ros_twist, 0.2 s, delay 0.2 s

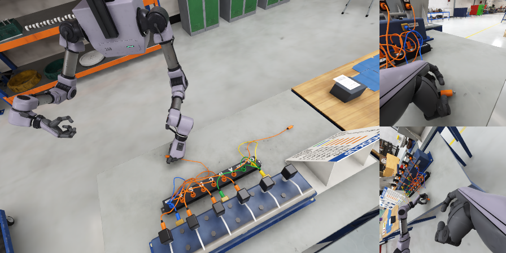R 456 -201 273, -48 86 -18, 67 23 -71, 12, tips 16 27 108, 23 65 109, 5 43 74, -11 40 66, -27 38 59. L 508 210 14, -6 -52 -85, -100 -1 8, 13, tips 16 -27 108, 23 -66 109, 5 -43 75, -11 -40 66, -27 -38 59. Base. Camera 977 458 893, -60 -13 -79, -3 99 -13

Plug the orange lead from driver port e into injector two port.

right_twist: {linear: {x: 0.000, y: 0.000, z: 0.000}, angular: {x: 0.00, y: 0.00, z: 0.00}}
right_gripper: {position: 0.012}
right_thumb: {thumb_x: 0.000, thumb_y: 0.000, thumb_z: 0.000}
right_index: {index_x: 0.000, index_y: 0.000, index_z: 0.000}
right_middle: {middle_x: 0.000, middle_y: 0.000, middle_z: 0.000}
right_ring: {ring_x: 0.000, ring_y: 0.000, ring_z: 0.000}
right_little: {little_x: 0.000, little_y: 0.000, little_z: 0.000}
left_twist: {linear: {x: -0.002, y: 0.002, z: -0.020}, angular: {x: 0.00, y: 0.00, z: 0.00}}
left_gripper: {position: 0.012}
left_thumb: {thumb_x: 0.000, thumb_y: 0.000, thumb_z: 0.000}
left_index: {index_x: 0.000, index_y: 0.000, index_z: 0.000}
left_middle: {middle_x: 0.000, middle_y: 0.000, middle_z: 0.000}
left_ring: {ring_x: 0.000, ring_y: 0.000, ring_z: 0.000}
left_little: {little_x: 0.000, little_y: 0.000, little_z: 0.000}
cmd_vel: {linear: {x: 0.000, y: 0.000}, angular: {z: 0.00}}
